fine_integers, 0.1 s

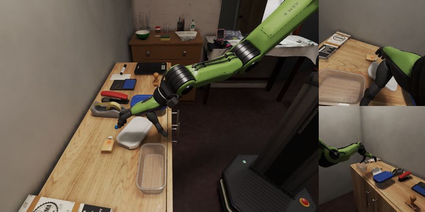R 602 -419 911, 23 11 -97, 54 -84 3, 96, tips 13 -34 109, 21 126 110, 4 124 111, -12 122 109. Camera 795 -100 1327, -51 -58 -64, -74 67 -3
60226,-41864,91108,-29493,-8659,-3900,9600,1343,-3431,10855,2055,12623,10984,417,12409,11112,-1222,12209,10947

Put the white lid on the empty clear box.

60181,-42005,91102,-29499,-8655,-3899,9600,1494,-3421,10895,2113,12591,11039,415,12677,11126,-1227,12673,10783
